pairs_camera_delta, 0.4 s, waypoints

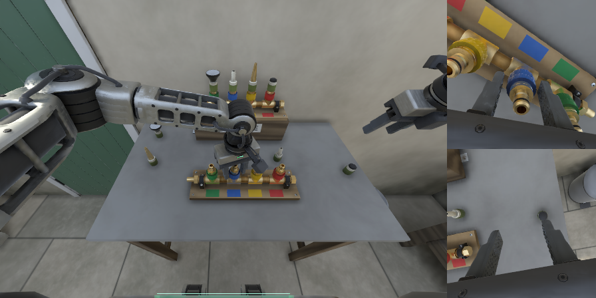R 415 -54 409, 0 36 93, 100 0 0, 54. L 34 72 483, 0 66 75, -94 25 -23, 46. Base. Head 0 49. Camera 497, 0 -66 -75

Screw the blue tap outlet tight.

R: position x=+0 y=+0 z=+0 rotation rx=+0.0 ry=-0.1 rz=+0.0 | L: position x=+0 y=+0 z=+0 rotation rx=+0.4 ry=-35.8 rz=-41.0 | base forward=+0 left=+0 turn_left=+0.0 | head pan=-0.1 tilt=-0.1
